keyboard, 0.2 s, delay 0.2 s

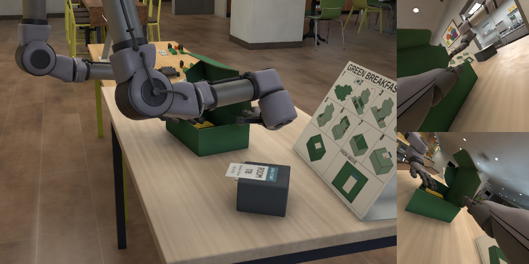R 170 466 1182, -1 92 39, 4 -38 92, 29, tips 56 104 74, 30 143 97, 5 154 102, -20 144 98, -44 120 88. L -68 529 1350, 36 88 -31, -80 46 39, 30, tips 56 -104 74, 30 -144 96, 5 -153 102, -20 -144 97, -44 -122 85. Base. Camera 1345, 0 35 94, 100 -1 0

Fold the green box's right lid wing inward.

R> a15 r2 k3 q1 j5 x1 L> x1 index 0 1 1
